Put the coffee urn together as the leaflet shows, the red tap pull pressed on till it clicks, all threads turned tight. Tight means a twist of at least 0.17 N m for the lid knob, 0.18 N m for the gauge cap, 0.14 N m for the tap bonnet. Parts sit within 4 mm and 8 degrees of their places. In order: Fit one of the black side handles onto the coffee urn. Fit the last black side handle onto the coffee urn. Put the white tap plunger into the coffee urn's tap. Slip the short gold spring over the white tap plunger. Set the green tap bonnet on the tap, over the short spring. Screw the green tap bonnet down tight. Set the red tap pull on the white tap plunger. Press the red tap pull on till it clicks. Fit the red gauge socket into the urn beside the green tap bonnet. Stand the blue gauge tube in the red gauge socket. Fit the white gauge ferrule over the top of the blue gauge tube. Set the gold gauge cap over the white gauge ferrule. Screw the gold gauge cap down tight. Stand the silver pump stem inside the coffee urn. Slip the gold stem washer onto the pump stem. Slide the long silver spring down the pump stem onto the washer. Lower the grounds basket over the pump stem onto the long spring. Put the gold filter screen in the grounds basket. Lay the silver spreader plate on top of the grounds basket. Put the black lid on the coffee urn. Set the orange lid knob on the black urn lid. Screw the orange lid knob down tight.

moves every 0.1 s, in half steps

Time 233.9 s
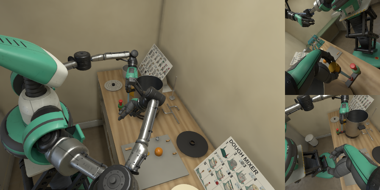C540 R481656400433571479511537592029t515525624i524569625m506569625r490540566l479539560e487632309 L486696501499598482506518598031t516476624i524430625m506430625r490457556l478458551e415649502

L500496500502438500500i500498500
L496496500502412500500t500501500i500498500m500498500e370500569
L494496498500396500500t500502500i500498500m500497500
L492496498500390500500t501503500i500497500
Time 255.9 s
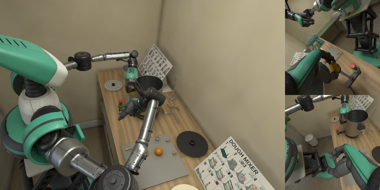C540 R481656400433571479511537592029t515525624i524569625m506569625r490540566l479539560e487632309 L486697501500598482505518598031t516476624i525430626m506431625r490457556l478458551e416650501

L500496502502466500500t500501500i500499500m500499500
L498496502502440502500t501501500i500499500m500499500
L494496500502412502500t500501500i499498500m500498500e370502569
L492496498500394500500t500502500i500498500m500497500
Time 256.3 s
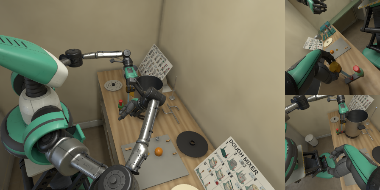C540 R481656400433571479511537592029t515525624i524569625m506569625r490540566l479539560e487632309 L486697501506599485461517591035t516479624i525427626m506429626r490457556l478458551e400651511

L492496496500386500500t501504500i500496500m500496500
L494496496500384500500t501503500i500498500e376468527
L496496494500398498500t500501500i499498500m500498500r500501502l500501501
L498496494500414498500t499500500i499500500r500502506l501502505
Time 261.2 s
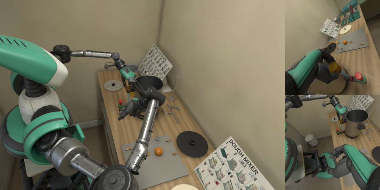C540 R481656400433571479511537592029t515525624i524569625m506569625r490540566l479539560e487632309 L486697501513598488427518566030t517477624i523431626m506433625r490457556l478458551e381648517

L500498500500530500500
L500498500500538500500
L500498500500536498500
L498498498500522498500t496479494i499514496
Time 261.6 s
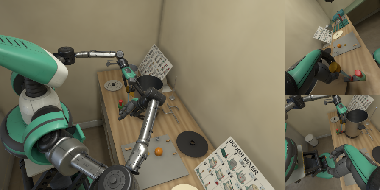C540 R481656400433571479511537592029t515525624i524569625m506569625r490540566l479539560e487632309 L486697501510598486444518581029t518477624i523431626m506433625r490457556l478458551e388650516

L498498498
hold
hold
L498498498500504500500t494479494
L498498500500512500500
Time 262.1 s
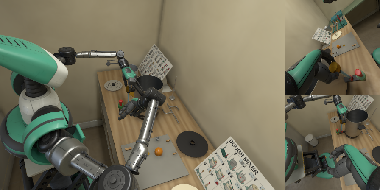C540 R481656400433571479511537592029t515525624i524569625m506569625r490540566l479539560e487632309 L486697501510598486446517582029t518477624i523431626m506433625r490457556l478458551e389650516

L498498500500520500500e528496494
L498498500498524500500
L498498498500524500500
L498498498500518500500
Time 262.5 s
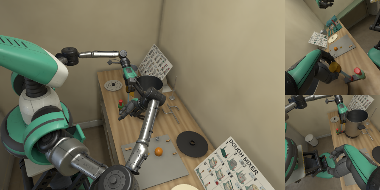C540 R481656400433571479511537592029t515525624i524569625m506569625r490540566l479539560e487632309 L486697501508598484457518589029t517476624i523430626m506433625r490457556l478458551e394650514

hold
Lt494479494m500506498
hold
hold
L498500500t497490498i499507499m501503499
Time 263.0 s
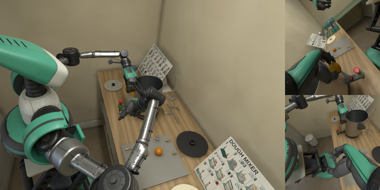C540 R481656400433571479511537592029t515525624i524569625m506569625r490540566l479539560e487632309 L486697501507599484460517590029t516476624i524431626m505433625r490457556l478458551e395650513

Lt501500500i499500500m501500500
Lt500501500i500499500m500499500
Lt500502500i500498500m500499500
Lt500502500i500498500m500498500
L498496500t500502500i500497500m500498500
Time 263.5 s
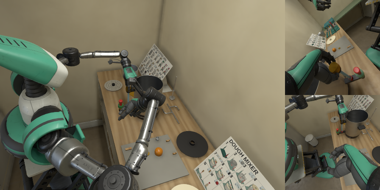C540 R481656400433571479511537592029t515525624i524569625m506569625r490540566l479539560e487632309 L486697501507598484461517590036t517479624i524428626m505430625r490457556l478458551e396650513

L498478500t499506500i500494500m501492500r500502504l500501503
L498456502500498500500t499504500i500495499m501491499r500501503
L496434514500486500500m501494500r500502507l501502506
L492424532500474502500t499500500m500499500r500501504l500501503e468464510
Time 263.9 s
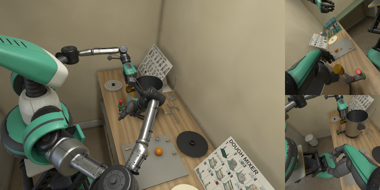C540 R481656400433571479511537592029t515525624i524569625m506569625r490540566l479539560e487632309 L486690502507598484458517589046t516483624i524422625m506422625r490458560l478460554e394648514

L488428550500460504500t499500500r500500504l500500503
L484434564500452504500i499500500r500500502l500500502
L479442576500448506500r500500502
L477438584500446506500i500501500r500500502
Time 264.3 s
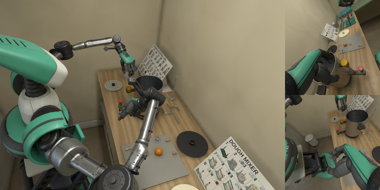C540 R481656400433571479511537592029t515525624i524569625m506569625r490540566l479539560e487632309 L482675516509599487429515569046t515484624i523422625m506423625r490459564l478460558e385641517

L477438588500446506500r500500502l501500501
L477438590502448504500r500501501e468470504
L477438592502448504500r500501501e472470500
L475438594502448506500l500501501e484468498
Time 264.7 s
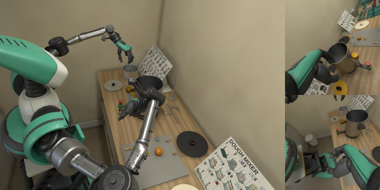C540 R481656400433571479511537592029t515525624i524569625m506569625r490540566l479539560e487632309 L478662535509599491408512538046t515484624i524423625m506423625r490460566l479460559e379636517

L475436594500446506500
L475436594500446506500
L477438594502448506500
L477438592502448506500
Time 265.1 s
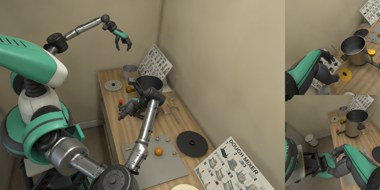C540 R481656400433571479511537592029t515525624i524569625m506569625r490540566l479539560e487632309 L474651552508599493401509507046t515484624i524423625m506423625r490460566l478461560e378630516

L479442586502452506500
L481448578502456504500
L486458560502464504500
L490468544502474504500
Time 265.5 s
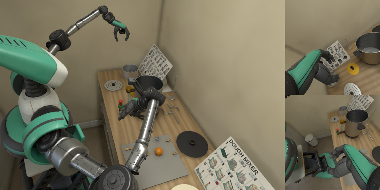C540 R481656400433571479511537592029t515525624i524569625m506569625r490540566l479539560e487632309 L470640568507600496404506474046t515484624i524423625m506423625r490460566l478461560e384624514

L496482524502486502500
hold
hold
hold
hold
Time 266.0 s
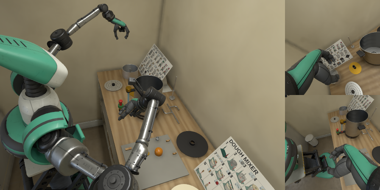C540 R481656400433571479511537592029t515525624i524569625m506569625r490540566l479539560e487632309 L469639571507600497405505470046t515484624i524423625m506423625r490460566l478461560e387622513

B500503494
B500508483
B500514470
B501519458
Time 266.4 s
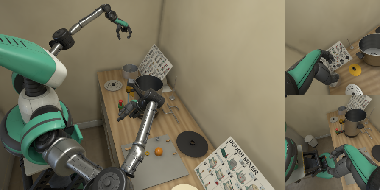C540 R480656398432571482515537592029t515525624i524569625m506569625r490540566l479539560e482632307 L475638569506600497403505474046t515484624i524423625m506423625r490460566l478461560e390622516

B502524448
B502529437
B502532429
B502535423
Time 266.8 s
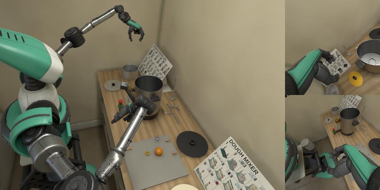C540 R474656394430571494530537588029t515525624i524569625m506569625r490540566l479539560e461632304 L498639563506600496401505491046t515484624i524423625m506423625r490460566l478461560e405622524

B503536419
B503538416
B504538415
B503538418
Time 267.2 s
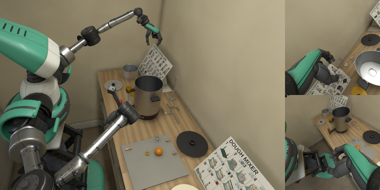C540 R465656389431571510549537579029t515525624i524569625m506569625r490540566l479539560e432632304 L527638548505600494401505514046t515484624i524423625m506423625r490460566l478461560e428622532

B503536422
L500500500 B502533427
B502529434
B502525444
